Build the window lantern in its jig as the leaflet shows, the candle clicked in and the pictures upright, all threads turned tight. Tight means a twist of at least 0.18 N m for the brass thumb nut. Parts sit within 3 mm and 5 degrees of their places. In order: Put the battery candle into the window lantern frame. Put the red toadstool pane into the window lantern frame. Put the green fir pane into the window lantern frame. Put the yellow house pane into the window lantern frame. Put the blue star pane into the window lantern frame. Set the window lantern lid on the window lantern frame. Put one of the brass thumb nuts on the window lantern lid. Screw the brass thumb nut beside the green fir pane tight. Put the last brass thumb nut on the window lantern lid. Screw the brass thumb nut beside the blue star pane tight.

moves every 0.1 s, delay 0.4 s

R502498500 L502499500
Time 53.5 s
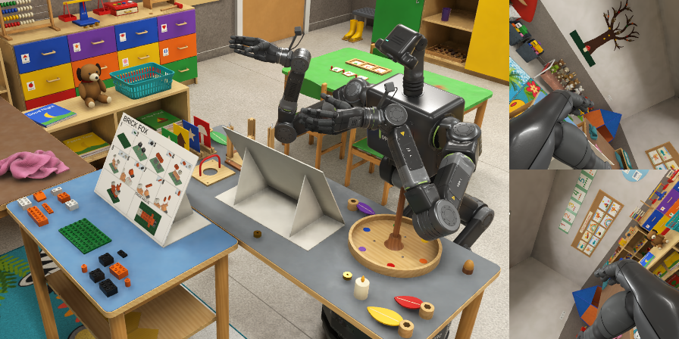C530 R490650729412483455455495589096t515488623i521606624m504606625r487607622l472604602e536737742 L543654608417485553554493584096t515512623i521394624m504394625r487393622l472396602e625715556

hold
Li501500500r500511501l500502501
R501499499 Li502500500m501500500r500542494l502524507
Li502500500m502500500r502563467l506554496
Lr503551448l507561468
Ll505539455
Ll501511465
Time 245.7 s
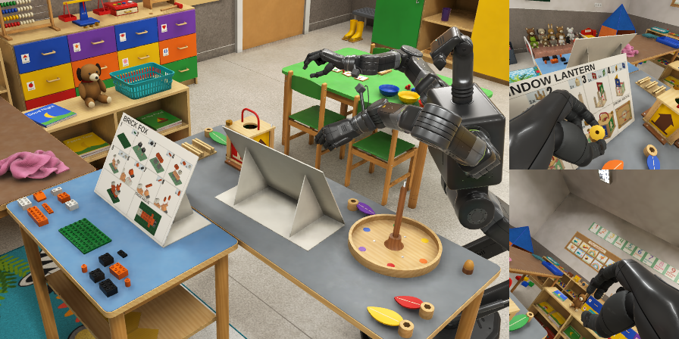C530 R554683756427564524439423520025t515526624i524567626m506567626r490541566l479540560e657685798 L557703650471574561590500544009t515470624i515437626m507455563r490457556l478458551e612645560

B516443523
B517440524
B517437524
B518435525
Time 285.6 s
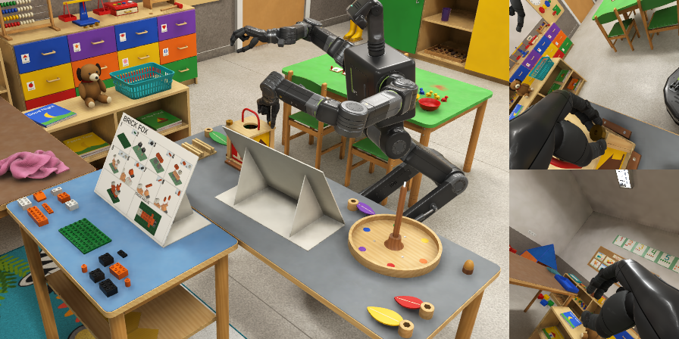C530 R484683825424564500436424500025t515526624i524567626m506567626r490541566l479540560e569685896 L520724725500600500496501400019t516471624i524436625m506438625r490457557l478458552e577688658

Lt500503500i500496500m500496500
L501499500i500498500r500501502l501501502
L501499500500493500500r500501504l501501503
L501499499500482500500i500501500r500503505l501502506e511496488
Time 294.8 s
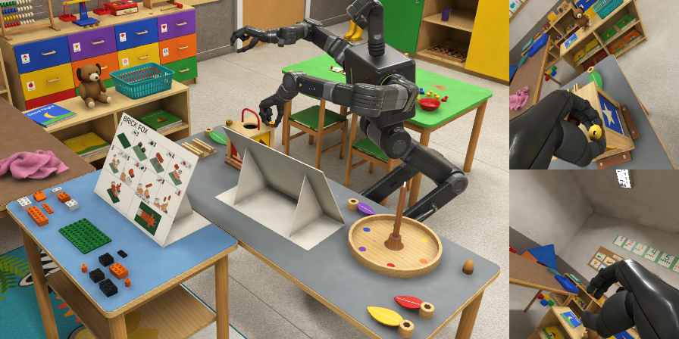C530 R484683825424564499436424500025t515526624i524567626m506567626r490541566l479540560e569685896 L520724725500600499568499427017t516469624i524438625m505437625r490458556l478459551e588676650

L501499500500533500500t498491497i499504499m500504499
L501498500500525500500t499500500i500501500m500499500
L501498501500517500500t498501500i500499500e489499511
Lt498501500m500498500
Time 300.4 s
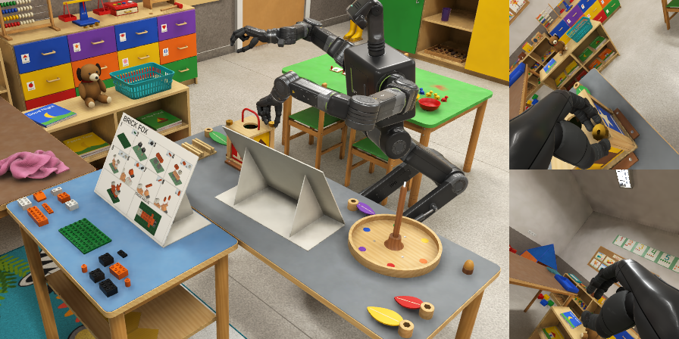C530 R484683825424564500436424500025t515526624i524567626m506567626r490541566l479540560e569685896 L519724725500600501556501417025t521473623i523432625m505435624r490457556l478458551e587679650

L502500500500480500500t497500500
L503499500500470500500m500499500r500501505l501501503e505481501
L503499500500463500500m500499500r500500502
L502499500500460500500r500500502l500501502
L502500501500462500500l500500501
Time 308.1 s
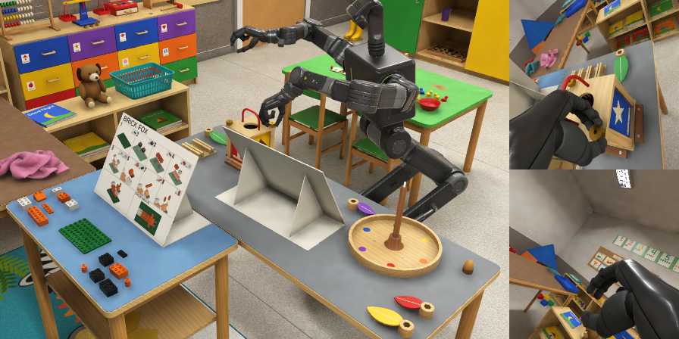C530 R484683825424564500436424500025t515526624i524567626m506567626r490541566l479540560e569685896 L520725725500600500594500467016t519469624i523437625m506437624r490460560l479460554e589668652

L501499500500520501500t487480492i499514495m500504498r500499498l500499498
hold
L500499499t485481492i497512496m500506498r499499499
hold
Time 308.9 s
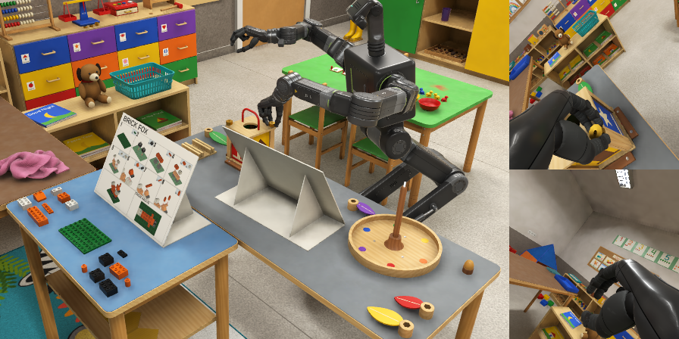C530 R484683825423564500436423500025t515526624i524567626m506567626r490541566l479540560e569685896 L520724725500600501562500422013t524467624i524438625m505439624r490458556l478458551e589676650

Lt500501500i500499500m500499500r500501500
Lt499501500i500498500m500498500
Lt498502500i500498500m500497500
L501497498t496507500i500493500m500492501r500501502l500501501
L501492499t492509500i499493500m501493501r500502503l500501504
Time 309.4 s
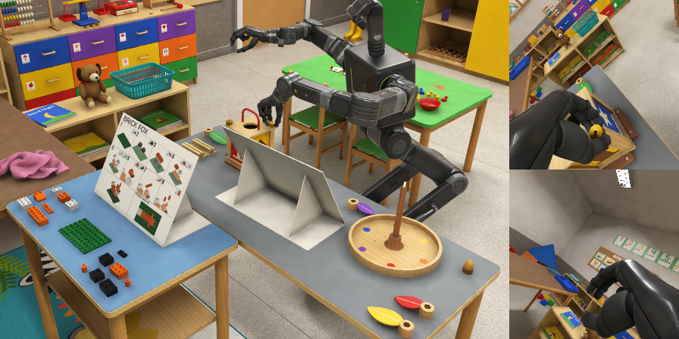C530 R484683825424564500436424500025t515526624i524567626m506567626r490541566l479540560e569685896 L520725725500600500562500421016t526468624i524437625m505439624r490458556l478458551e589676650

L502485499t492504500i499498500m501497501r500501506l500501503e503491500
L504475500502496503500t494504500i500497500m501496500r500500504l501501506e508487498
L508468501504491506500t497503500r500500502l501501504e516486493
L513465502507484510500t498506500i500493500m500493500r500500502l501501504e525484489
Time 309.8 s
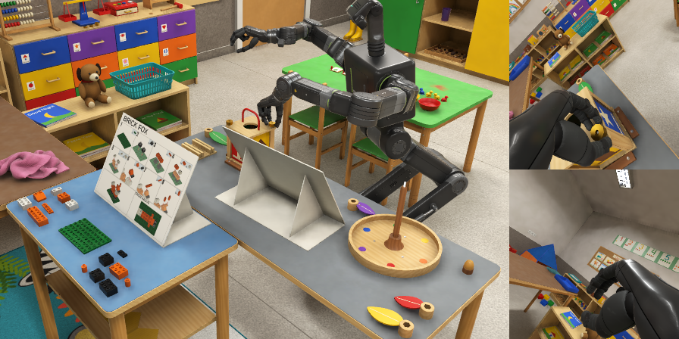C530 R484683825424564500436424500025t515526624i524567626m506567626r490541566l479540560e569685896 L519723724500600500562500421029t522475624i524430625m505432625r490459558l478459552e589676650

L516464502509479513500t499503500i500497500m500497500r500500502l500500502
L517464502510477515500t499507500i500493500m500493500r500500502
L517466503511477514500t499503500i500498500m500497500r500500502l500500501
L515470503510480513500t499507500i500493500m500493500r500500502
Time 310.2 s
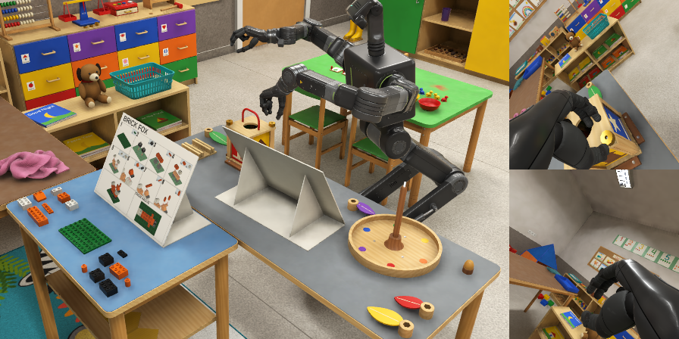C530 R484683825424564500436424500025t515526624i524567626m506567626r490541566l479540560e569685896 L522712725491599505571510430038t516480624i524427625m506427625r490460562l479461558e595670647

L512475503508484510500t500502500i500498500m500498500
L508483502505488507500t500505500i500495500m500495500r500500501
L505489501503493504500
L503495500502497502500
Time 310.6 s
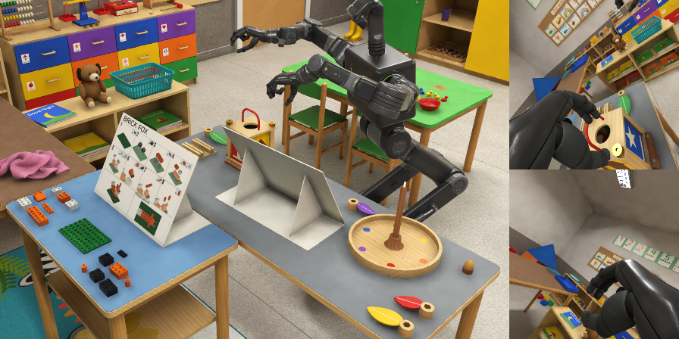C530 R484683825424564500436424500025t515526624i524567626m506567626r490541566l479540560e569685896 L528697726468594513584534459049t515485624i524421625m506421625r490460565l478461559e606665643

hold
L501499499t500501500
hold
hold
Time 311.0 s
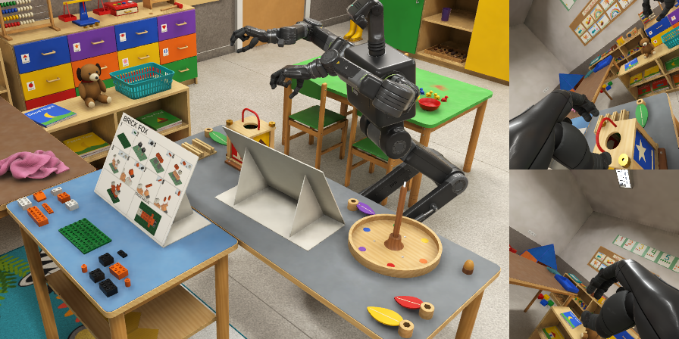C530 R484683825424564500436424500025t515526624i524567626m506567626r490541566l479540560e569685896 L529692727460590514586543471058t515490624i524416625m506416625r490460566l478461559e607664643

hold
hold
hold
hold
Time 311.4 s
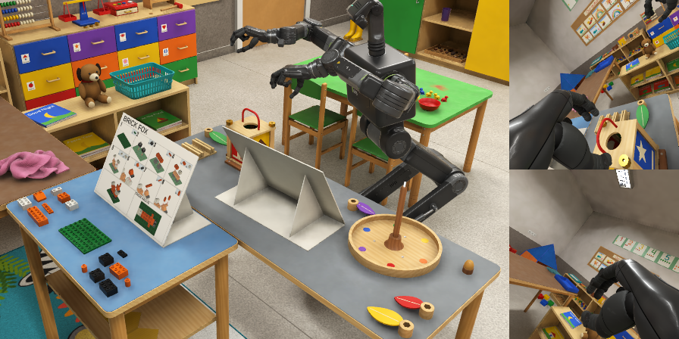C530 R484683825424564500436424500025t515526624i524567626m506567626r490541566l479540560e569685896 L529692727460590514586543471059t515491624i524416625m506416625r490460566l478461559e607664643

hold
hold
hold
hold
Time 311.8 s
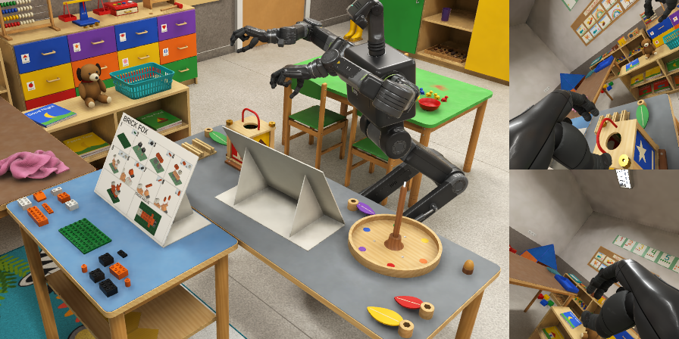C530 R484683825424564500436424500025t515526624i524567626m506567626r490541566l479540560e569685896 L529692727460590514586543471059t515491624i524416625m506416625r490460566l478461559e607664643

hold
hold
hold
hold
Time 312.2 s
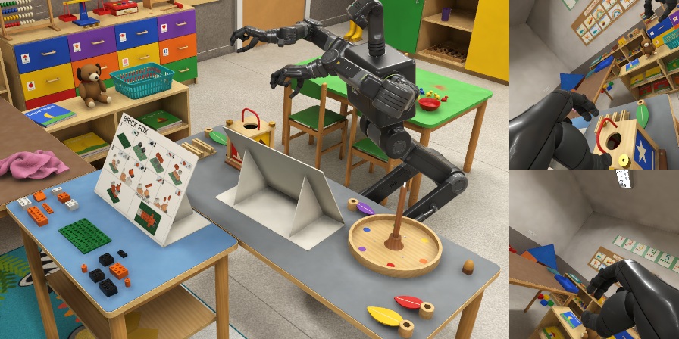C530 R484683825424564500436424500025t515526624i524567626m506567626r490541566l479540560e569685896 L529692727460590514586543471059t515491624i524416625m506416625r490460566l478461559e607664643

done
